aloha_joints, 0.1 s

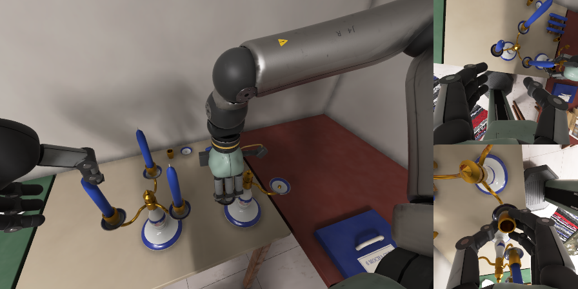R joints 130 36 -113 128 -70 28 7, 402 -145 213, -4 1 -100, -99 11 4, 24, tips 0 -19 145, 23 13 145, 0 22 147, -23 11 144. L joints 156 43 -95 136 -73 43 -70, 351 121 402, 32 -13 -94, 9 -98 17, 64, tips 0 42 145, 23 -40 147, 0 -40 147, -23 -40 147. Torso joints 685. Base. Camera 133 -28 620, 71 -26 -66, -34 -94 0
[2.728, 0.752, -1.657, 2.382, -1.276, 0.746, -1.226, 0.51, 0.000, 0.042, 0.145, 0.023, -0.040, 0.147, 0.000, -0.040, 0.147, -0.023, -0.040, 0.147, 2.273, 0.622, -1.979, 2.234, -1.228, 0.495, 0.121, 0.19, 0.000, -0.019, 0.145, 0.023, 0.013, 0.145, 0.000, 0.022, 0.147, -0.023, 0.011, 0.144, 0.685, 0.000, 0.000, 0.000]

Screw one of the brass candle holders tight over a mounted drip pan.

[2.727, 0.751, -1.657, 2.382, -1.276, 0.745, -1.226, 0.51, 0.000, 0.042, 0.145, 0.023, -0.040, 0.147, 0.000, -0.041, 0.147, -0.023, -0.039, 0.147, 2.255, 0.647, -1.962, 2.238, -1.241, 0.479, 0.601, 0.07, 0.000, -0.009, 0.140, 0.023, 0.010, 0.144, 0.000, 0.007, 0.142, -0.023, 0.012, 0.144, 0.686, 0.000, 0.000, 0.000]
